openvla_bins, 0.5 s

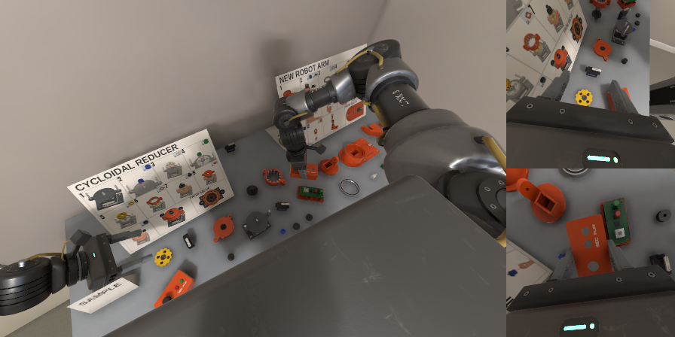R 209 4 761, 39 57 72, -16 81 -56, 58. L -314 217 522, 60 -2 80, 62 65 -45, 74. Base. Camera 713, 0 -57 -82

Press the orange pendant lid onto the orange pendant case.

141 149 113 128 127 129 111 128 128 128 128 128 128 172 128 128 128
